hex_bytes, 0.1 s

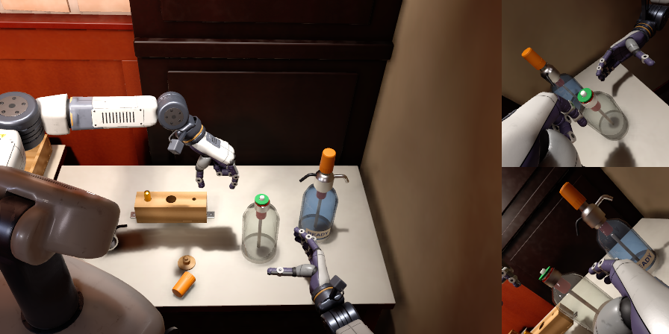R 114 975 742, -86 7 50, 50 0 86, 96, tips 15 -22 118, 21 115 119, 4 116 119, -13 116 116, -28 115 94. L -50 880 868, -2 100 -9, -100 -1 1, 40, tips 15 -8 125, 15 -82 125, 6 -43 74, -10 -40 66, -21 -40 59. Base. Camera 1884, 2 69 73, 100 -4 0

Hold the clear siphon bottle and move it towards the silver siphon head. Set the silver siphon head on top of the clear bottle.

7A08E98308068457FD0008007B87E28008427E98008158088008008008008008007C593184983682D7B7B468007E47FE800800800800800800800800800800800800800800800
